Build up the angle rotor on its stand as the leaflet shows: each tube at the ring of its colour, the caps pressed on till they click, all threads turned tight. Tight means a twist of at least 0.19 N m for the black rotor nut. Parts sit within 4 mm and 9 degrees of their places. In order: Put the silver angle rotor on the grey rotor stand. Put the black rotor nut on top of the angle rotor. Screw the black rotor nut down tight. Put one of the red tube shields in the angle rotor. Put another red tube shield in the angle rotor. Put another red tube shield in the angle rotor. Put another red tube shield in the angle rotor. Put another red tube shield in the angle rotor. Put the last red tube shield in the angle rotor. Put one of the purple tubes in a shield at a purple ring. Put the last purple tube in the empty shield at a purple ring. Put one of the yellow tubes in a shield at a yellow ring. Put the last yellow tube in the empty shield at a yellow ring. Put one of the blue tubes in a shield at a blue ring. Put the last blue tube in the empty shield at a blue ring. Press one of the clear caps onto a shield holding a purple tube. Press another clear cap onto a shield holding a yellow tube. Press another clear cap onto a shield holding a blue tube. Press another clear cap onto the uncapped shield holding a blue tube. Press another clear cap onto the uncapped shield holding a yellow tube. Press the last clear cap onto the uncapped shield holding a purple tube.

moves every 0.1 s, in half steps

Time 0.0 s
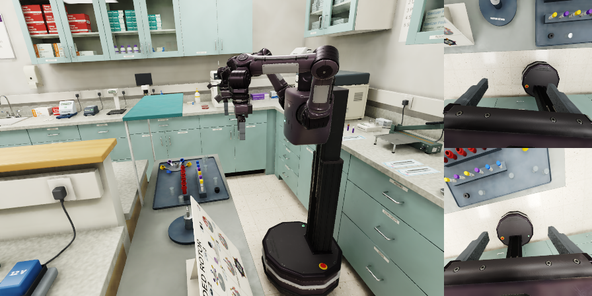C522 R504581595500600500500500600110e566510643 L517579486500600500500500600110e592513476

R504500503 L504498503
R504496503 L504496503
R502488502e497492496 L502488502e494490503
R502478502e496480497 L502478502e494478501
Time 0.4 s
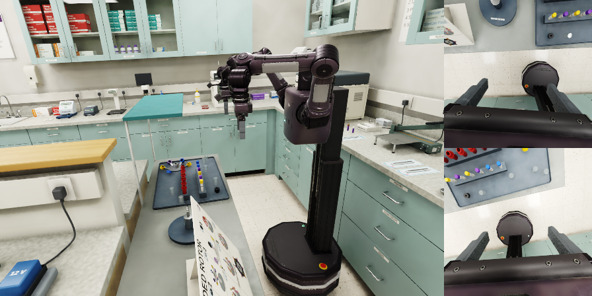C522 R504579595500600500500500600110e566509643 L517578486500600500500500600110e592512477

R504470503e496470497 L504468503e494468501
R504462503e496464497 L504460503e494462503
R504452503e499460494 L504452503e493456505
R502448502e499458490 L502448502e495454509
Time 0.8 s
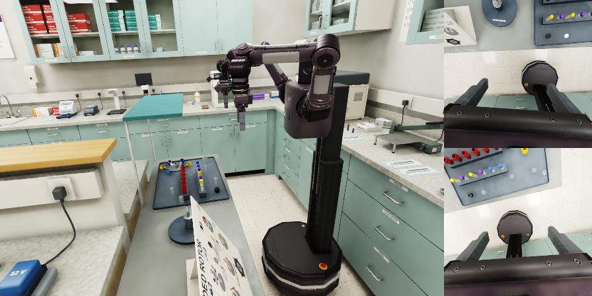C522 R504570595500600500500500600110e567501643 L517568486500600500500500600110e593504477

R502454502e499460494 L502452502e493458505
R502460502e496462497 L502458502e494460501
R504460503e496462497 L502460502e494460501
R504458503e497462496 L504458503e494460503
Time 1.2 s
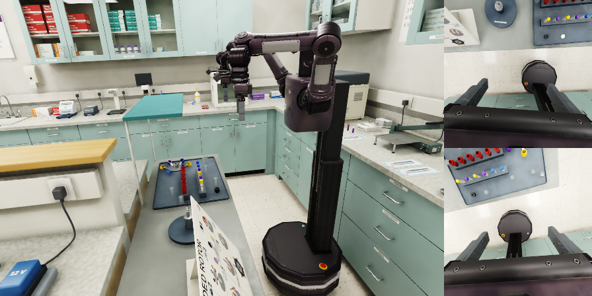C522 R504560595500600500500500600110e567492642 L517559486500600500500500600110e592494477

R503460504e496462497 L504460503e494460501
R504460503e496460497 L504458503e494460501
R502458502e497460496 L504456503e494458503
R502458502e497460496 L502458502e494458503
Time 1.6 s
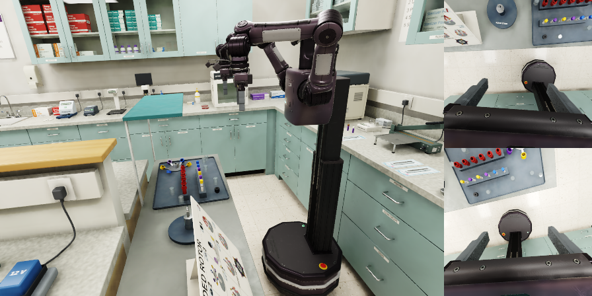C522 R504551595500600500500500600110e567483642 L517550486500600500500500600110e593485477

R502458502e496460497 L502458502e494458503
R504458503e496460497 L504458503e494458501
R503458504e496460497 L504456503e494458501
R503456504e497460496 L504454503e494458503
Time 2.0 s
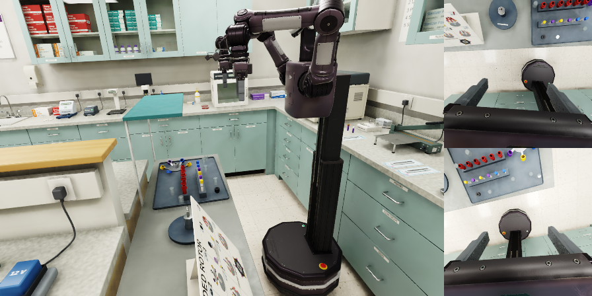C522 R504542595500600500500500600110e567473642 L517540486500600500500500600110e593476477

R504456503e497460496 L503456504e494458503
R504458503e497460496 L501458504e494458503
R502460502e497460496 L502458502e494460501
R502460502e497462496 L504458503e494460501
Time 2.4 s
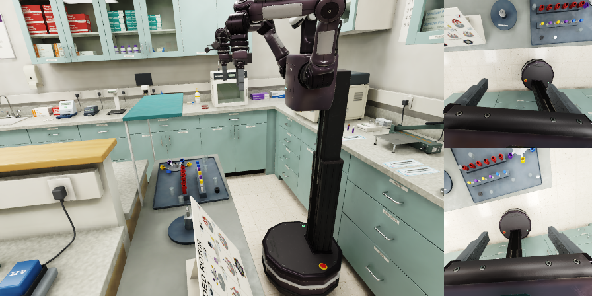C522 R504534595500600500500500600110e567464642 L517532486500600500500500600110e593467477

R504460503e496462497 L504460503e494460501
R504462503e494462499 L504462503e494460501
R504468503e492464501 L504466503e492462497
R504476503e492472501 L504476503e493472495
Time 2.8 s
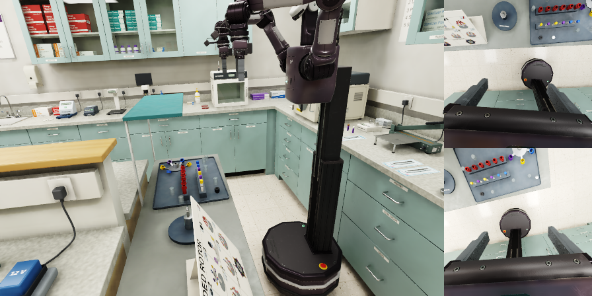C522 R504525595500600500500500600110e566455643 L517524486500600500500500600110e593458477

R504488503e494486497 L502488502e492486499
hold
hold
hold
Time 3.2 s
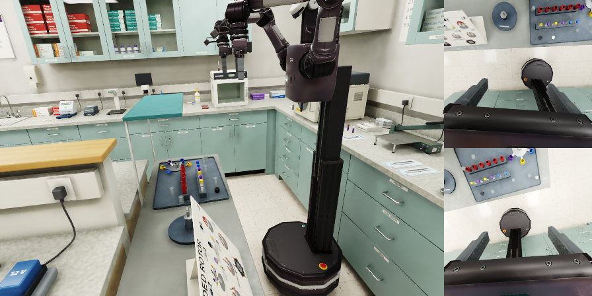C522 R504525595500600500500500600110e566453643 L517523486500600500500500600110e592456476

hold
L505496505
B501501503
B503502510
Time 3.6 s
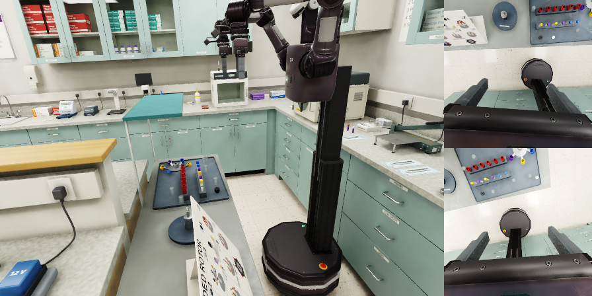C522 R504524594500600500499500600110e566453643 L518523485500600500499500600110e593456476

B507505521
L500500498 B510508533
B514511544
B516514553
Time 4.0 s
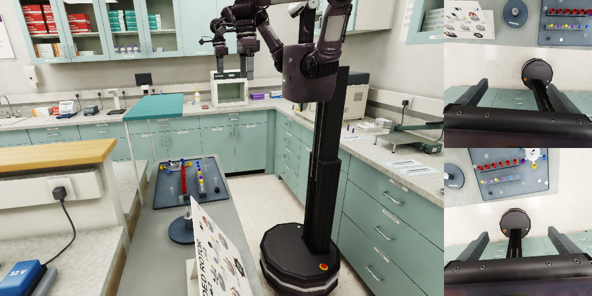C522 R497525578500600500488500599110e555454634 L523523471500600500488500599110e598456470

B519516560
B520517566
B522518572
B522519575
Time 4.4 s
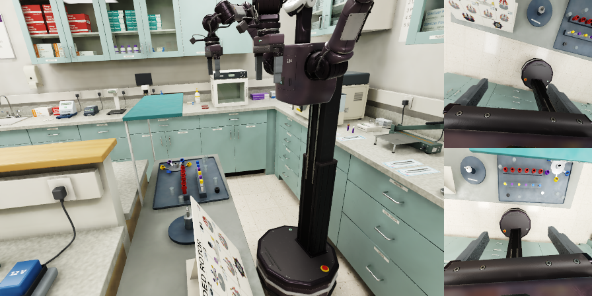C522 R491525547500600500470500595110e536453611 L536523447500600500470500595110e611456460

B523520577
B523520576
B523520575
B521518571
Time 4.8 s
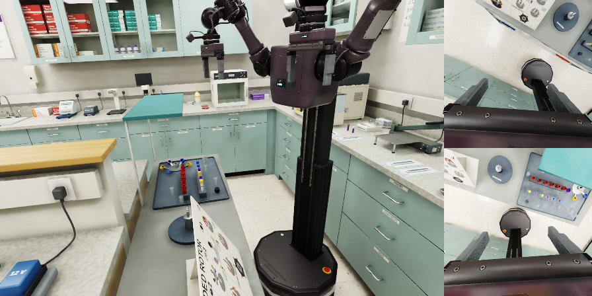C522 R492525503500600500446500584110e521453581 L561523418500600500446500584110e629456451

B520517566
B518515559
B515513551
R500498508 B512510541
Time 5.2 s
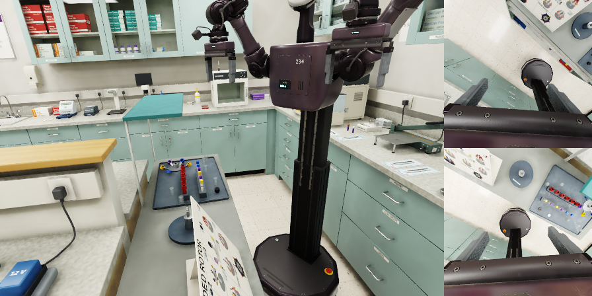C522 R500524475500600501432499574110e513453556 L583523403500600501432499574110e644456448

B510508531
B507505521
B503502509
hold
